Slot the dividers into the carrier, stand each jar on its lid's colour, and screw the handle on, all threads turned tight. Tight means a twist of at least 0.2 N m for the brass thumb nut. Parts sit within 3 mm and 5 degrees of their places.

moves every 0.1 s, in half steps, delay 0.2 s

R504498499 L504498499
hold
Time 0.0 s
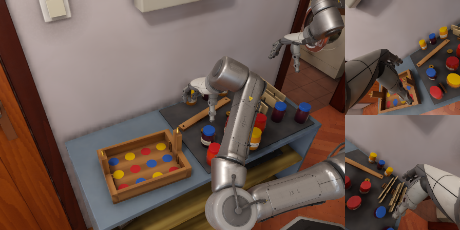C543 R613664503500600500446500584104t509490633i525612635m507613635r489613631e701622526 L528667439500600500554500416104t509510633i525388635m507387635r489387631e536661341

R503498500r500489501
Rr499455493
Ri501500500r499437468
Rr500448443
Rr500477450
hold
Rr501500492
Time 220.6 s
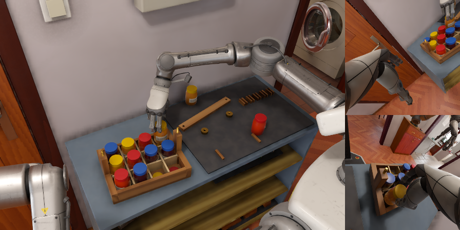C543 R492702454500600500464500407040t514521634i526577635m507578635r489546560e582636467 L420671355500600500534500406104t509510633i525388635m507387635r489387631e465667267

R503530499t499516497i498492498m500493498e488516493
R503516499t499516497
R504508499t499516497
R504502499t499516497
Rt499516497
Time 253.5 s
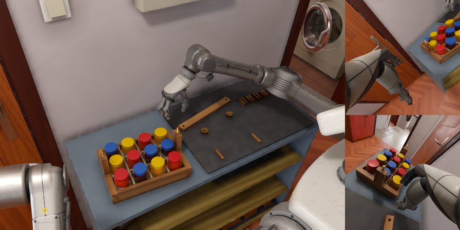C543 R507699469504600492410500457056t513515634i526587636m507587636r489543571e610672480 L421671355500600500534500406104t509510633i525388635m507387635r489387631e465667267

R530520541504538501500
R531520539502538501500
R533520539502538501500
R533520539504538501500
R533520538504536499500
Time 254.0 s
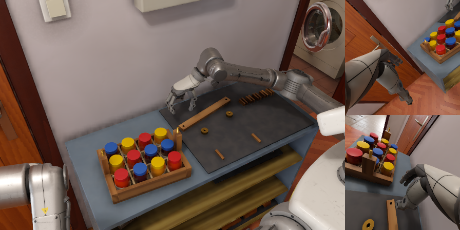C543 R514705480501600493400500490056t513515634i526587636m507587636r489543571e623676482 L421671355500600500534500406104t509510633i525388635m507387635r489387631e465667267

R536520534503536499500
R538522535503538499500
R539520533504538501500
R539520533504536499500
R542522532503536499500
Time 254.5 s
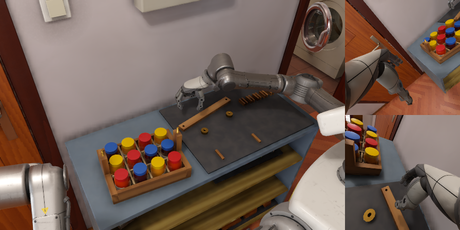C543 R522710490499600496403500522056t513515634i526587636m507587636r489543571e633680482 L421671355500600500534500406104t509510633i525388635m507387635r489387631e465667267

R542522530503536499500
R542522530503538499500
R544522531503538499500
R546522527503536499500
R542522524501532496500
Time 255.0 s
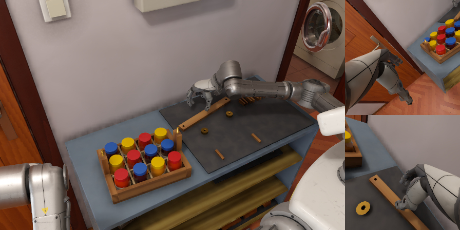C543 R533717499498600499418500557056t513515634i526587636m507587636r489543571e642686481 L421671355500600500534500406104t509510633i525388635m507387635r489387631e465667267

R534520519501526496500
R523516513501518498500
R512508507
hold
R503498499502500501500
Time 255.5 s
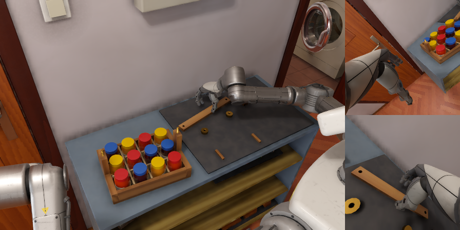C543 R542722504500600500434500575056t513515634i526587636m507587636r489543571e646690479 L421671355500600500534500406104t509510633i525388635m507387635r489387631e465667267

hold
hold
R502504501t500503500i500497500m500497500
R502512501t501505500i500495500m500495500
R502528501i500495500m500495500
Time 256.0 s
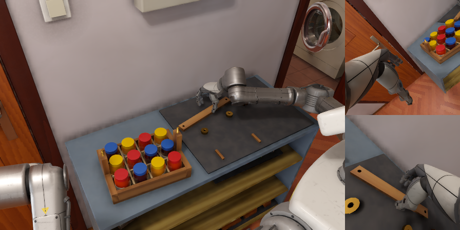C543 R542723505500600500434500575056t513515634i526587636m507587636r489543571e647690479 L421671355500600500534500406104t509510633i525388635m507387635r489387631e465667267

R502540501t501504500i500495500m500496500
R502534501t500504499i500498499m500498499r500500499
R503518499t500501500i500498500m500498500r499500500
Rt500501500i500499500r499500500
Rt500506499i500496500m500496499r500500499
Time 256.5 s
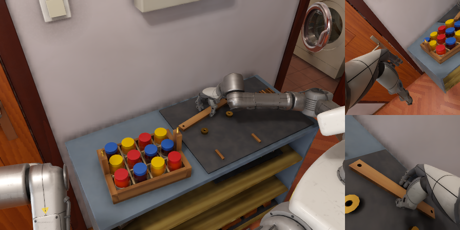C543 R542730505500600500434500575043t514522634i526580635m507580635r489543571e647694477 L421671355500600500534500406104t509510633i525388635m507387635r489387631e465667267

Rt500501500i499500500m500500499r501500500
Rt500499500i500501500m500501500
Rt500499501i500499500m500500501
Rt501504500i500494500m500495501
Rt501508500i500491500m500491500
Rt502510500i500489500m500489500
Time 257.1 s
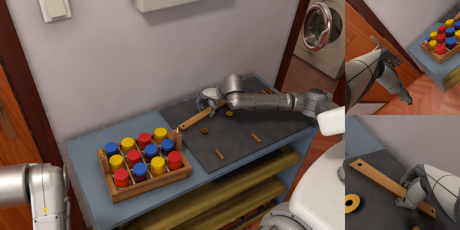C543 R542731505500600500434500575040t514523634i525579635m507579635r490543571e647694477 L421671355500600500534500406104t509510633i525388635m507387635r489387631e465667267

R502500501t500502500i500499500m500499500
Rt500507498i499498499m500499498r500500499
Rt501514496i499496498m500496497r500500497
Rt501517495i499492498m500493497
Rt501516496i499492498r500500497
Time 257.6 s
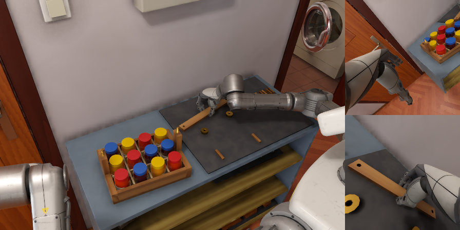C543 R542731505500600500434500575031t515526634i525573636m507573636r490543571e647694477 L421671355500600500534500406104t509510633i525388635m507387635r489387631e465667267

R503496499t501516496i499490498m499491498r500500497
R503492499t501516496r500500497
R504480499t501516496r500500497
R503462499t501517496r500501497
R498436493500502500500t501517496m500492497r500501497e488464515
